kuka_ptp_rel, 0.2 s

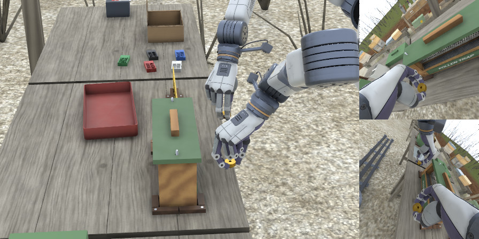R joints 120 43 -142 119 101 -17 -7, 460 -119 118, 0 0 -100, 39 92 0, 19, tips 14 30 124, 23 64 125, 6 63 125, -10 43 56, -22 41 51. L joints 109 32 -127 126 50 -73 119, 483 127 110, 0 0 -100, -97 -23 0, 18, tips 16 -30 124, 25 -64 126, 5 -62 125, -10 -43 56, -22 -42 51. Torso joints 725. Base. Camera 679 1349 850, -5 -89 -45, -100 7 -1

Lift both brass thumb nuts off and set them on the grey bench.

R: PTP_REL {A1 -1.41, A2 0.15, A3 0.91, A4 1.23, A5 -19.98, A6 -1.42, A7 24.06}
R: GRIP(4.5)
R: SET_thumb({thumb_x -0.1, thumb_y -6.5, thumb_z 2.8})
R: SET_index({index_x 0.6, index_y 2.2, index_z 1.0})
R: SET_middle({middle_x -0.6, middle_y 2.4, middle_z 0.8})
L: PTP_REL {A1 -2.70, A2 2.55, A3 0.66, A4 -0.32, A5 -3.95, A6 2.69, A7 -5.57}
L: GRIP(3.3)
